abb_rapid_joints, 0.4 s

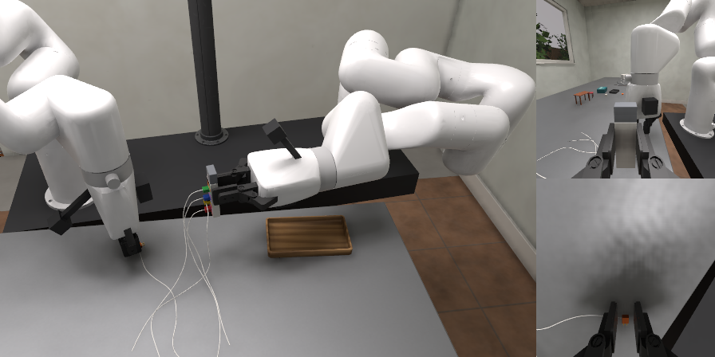R joints 78 -32 -56 160 -37 45 129, 322 -195 829, -1 2 -100, -97 -26 1, 21. L joints -64 101 87 159 34 -13 -132, 358 -20 943, 9 -100 0, -100 -9 0, 24. Camera 931 -78 1420, -76 17 -62, 22 98 0
T_ROB_R: MoveAbsJ [77.7,-32.3,-56.2,160.5,-36.9,45.4,129.1], vmax, fine, tool0;
T_ROB_R: g_MoveTo 21.2;
T_ROB_L: MoveAbsJ [-64.2,100.8,86.8,159.3,34.3,-13.4,-131.9], vmax, fine, tool0;
T_ROB_L: g_MoveTo 24.1;

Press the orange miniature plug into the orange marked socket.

T_ROB_R: MoveAbsJ [77.8,-32.0,-56.4,160.6,-37.0,44.9,129.2], vmax, fine, tool0;
T_ROB_L: g_MoveTo 0.3;
